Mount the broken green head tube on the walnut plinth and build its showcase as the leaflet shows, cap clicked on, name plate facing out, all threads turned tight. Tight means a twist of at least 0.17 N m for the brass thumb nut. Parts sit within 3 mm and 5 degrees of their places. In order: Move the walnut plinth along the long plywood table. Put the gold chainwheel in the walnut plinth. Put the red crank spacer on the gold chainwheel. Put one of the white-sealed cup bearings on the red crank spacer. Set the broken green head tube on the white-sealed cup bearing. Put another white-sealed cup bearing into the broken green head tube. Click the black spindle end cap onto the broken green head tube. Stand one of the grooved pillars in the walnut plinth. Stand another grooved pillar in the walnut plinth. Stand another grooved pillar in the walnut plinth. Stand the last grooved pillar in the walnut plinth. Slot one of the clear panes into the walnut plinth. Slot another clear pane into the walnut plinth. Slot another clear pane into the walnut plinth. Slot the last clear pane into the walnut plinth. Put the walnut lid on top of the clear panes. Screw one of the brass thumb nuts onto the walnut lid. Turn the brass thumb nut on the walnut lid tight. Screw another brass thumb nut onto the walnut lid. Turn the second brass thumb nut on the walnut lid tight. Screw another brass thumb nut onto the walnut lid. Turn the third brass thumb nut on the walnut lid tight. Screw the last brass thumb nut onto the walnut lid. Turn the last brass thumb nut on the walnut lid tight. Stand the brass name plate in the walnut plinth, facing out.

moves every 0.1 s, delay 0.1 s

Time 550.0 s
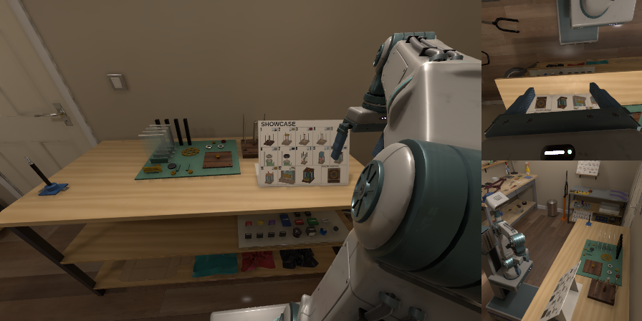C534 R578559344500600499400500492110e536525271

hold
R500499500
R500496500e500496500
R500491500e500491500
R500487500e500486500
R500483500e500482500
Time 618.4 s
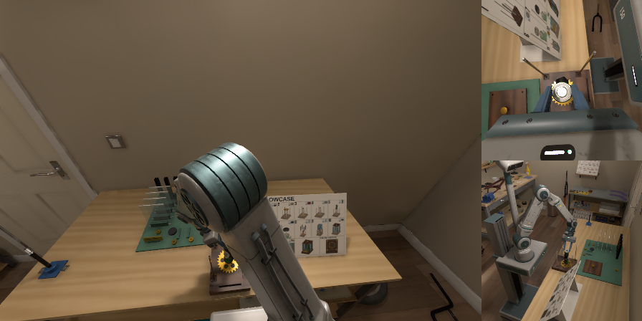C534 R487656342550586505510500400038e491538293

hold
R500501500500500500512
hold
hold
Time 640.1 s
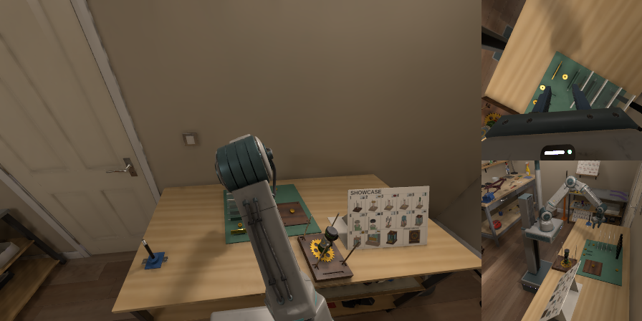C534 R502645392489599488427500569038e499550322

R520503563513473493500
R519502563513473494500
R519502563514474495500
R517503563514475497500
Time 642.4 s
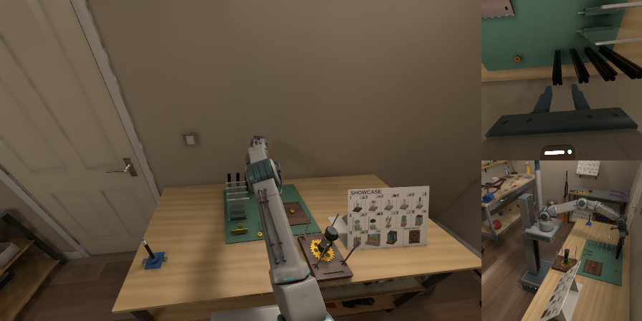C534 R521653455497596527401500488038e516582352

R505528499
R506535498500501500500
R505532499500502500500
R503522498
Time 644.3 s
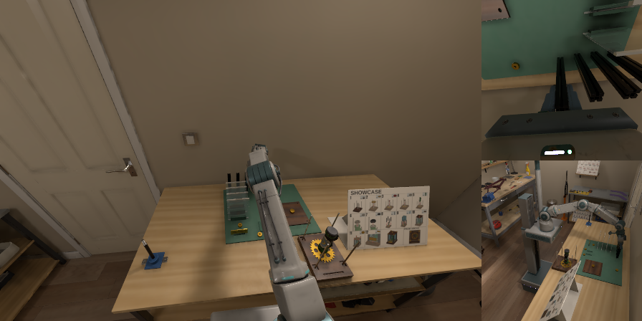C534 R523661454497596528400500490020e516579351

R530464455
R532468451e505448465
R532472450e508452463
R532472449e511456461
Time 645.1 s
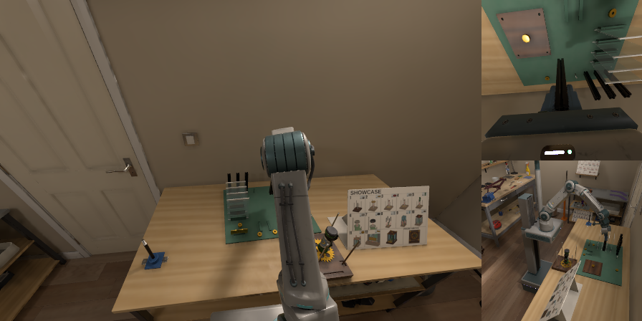C534 R547636415497596528401500489020e525541320

R534472449
R533472450
R533472450
R533473449
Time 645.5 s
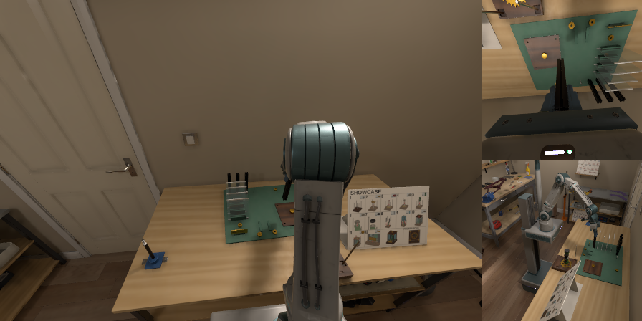C534 R561624394497596528401500489020e531531301

R534475448
R533479450
R526488460
R519497472
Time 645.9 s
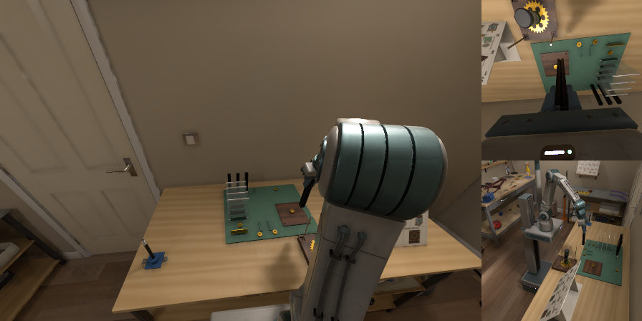C534 R574615374497596528401500489020e536526284

R510503486
R504503495
hold
hold
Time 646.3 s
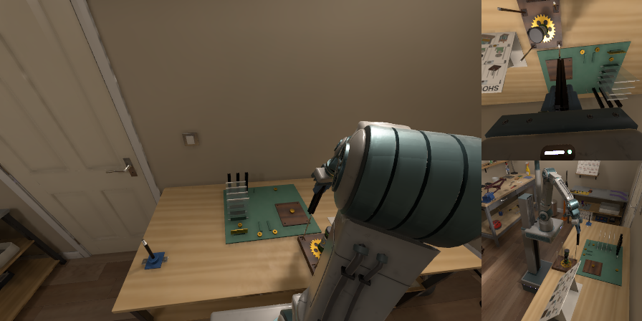C534 R577615368497596528401500489020e536526282

R500499500500499500500
hold
R500500500500500500500
hold
R501502497
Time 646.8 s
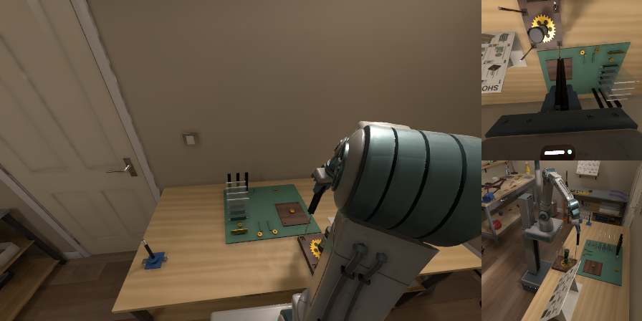C534 R577615368497596527401500489020e536526282

R503504496500501500500
R503506497
R501506499
R499505500
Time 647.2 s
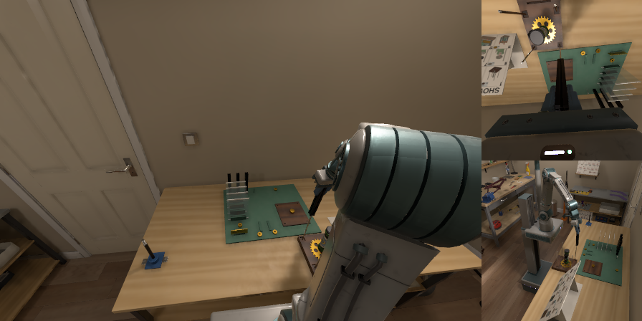C534 R578617367497596528401500490020e536526283

R498505501
R500506500
R502507499
R500508499
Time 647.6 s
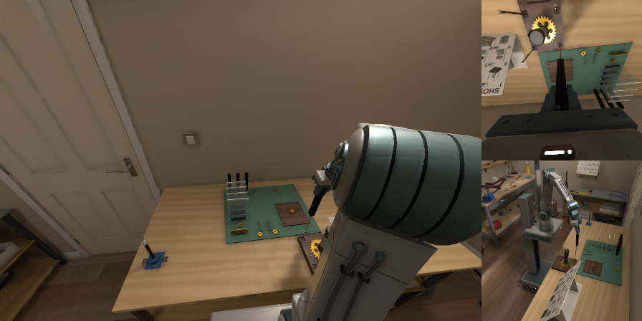C534 R578617367497596528401500490020e537526283

R498509501
R498510501
R500511501
hold
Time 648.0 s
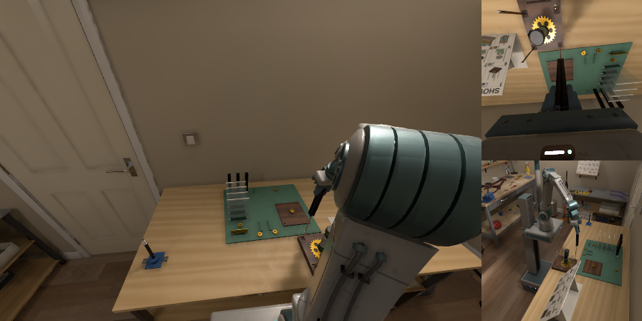C534 R578617367497596528401500490020e537526283

hold
hold
R500503500
R500496500
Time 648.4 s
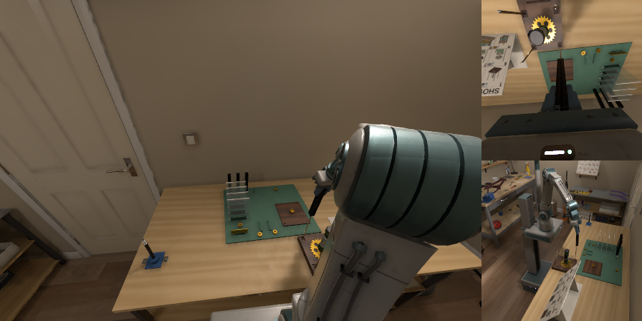C534 R578617367497596528401500490020e537526282

R500493500
R499493500
hold
hold
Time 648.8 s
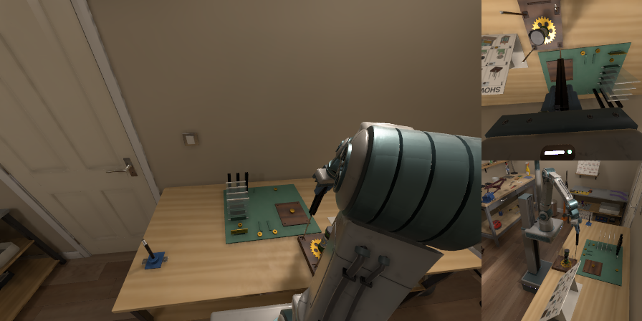C534 R578615367497596527401500489020e537526281

hold
hold
R501503497
R501506496
R501506497
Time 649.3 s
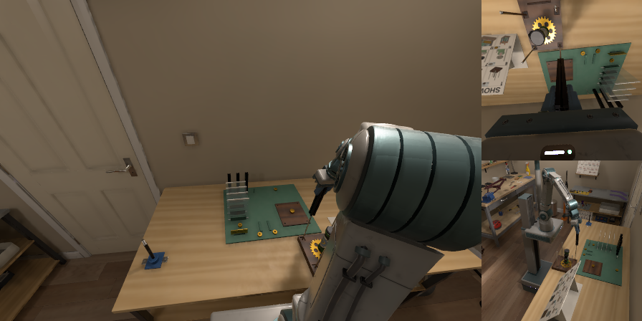C534 R578617366497596527401500489020e537526281

R500505498
R499505498
R499504498
R501502500
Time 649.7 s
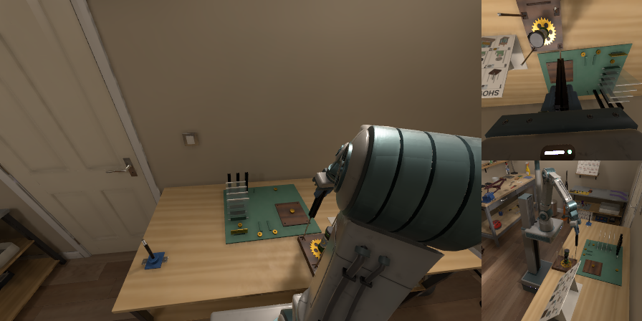C534 R578619366497596528401500489020e537526281

R502502502
R501503501
R499502498
R499501498
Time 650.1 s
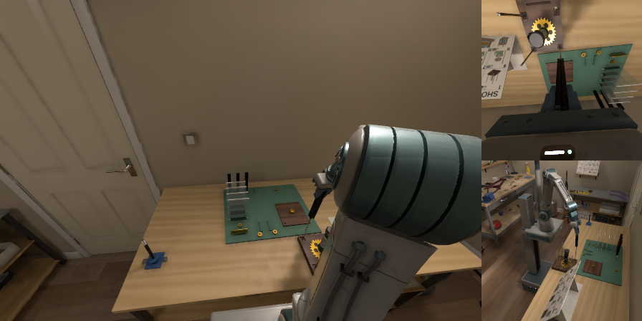C534 R578620366497596528401500489020e537526282

R500501500
hold
hold
hold
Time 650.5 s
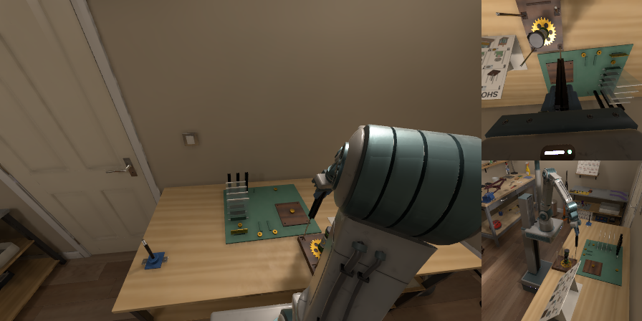C534 R578620366497596527401500489020e537526283

R501521499
R501542500
R501554500
R501556499499500499500
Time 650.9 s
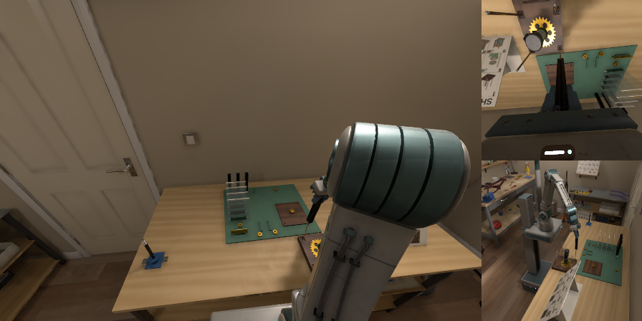C534 R578632367496596527401499489020e537528291

R501559498e504513539
R502557497e507515539
R502556496
R503552495
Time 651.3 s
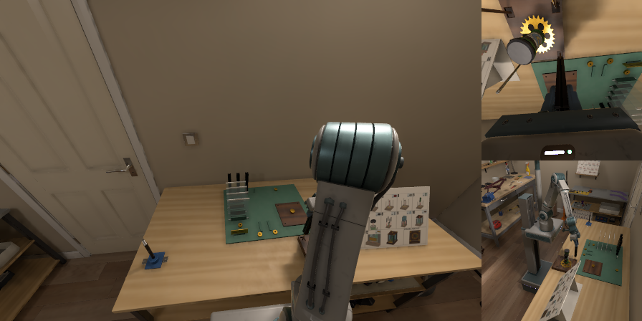C534 R578656367497596528401500489020e541534306

R503536495
R503517496
R504506496
hold
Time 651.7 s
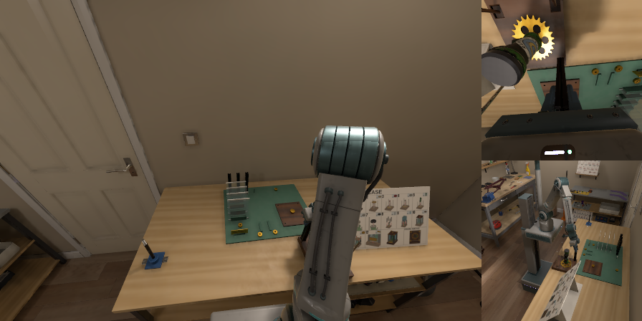C534 R578665367497596527401500489020e544537312

hold
hold
R502501497
R500501499500501500512
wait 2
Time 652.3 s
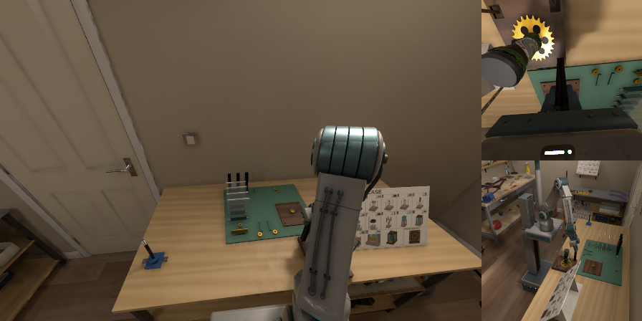C534 R577666367497596527401500490032e544538313

R499500501
R498498501
R498489501
R499476500
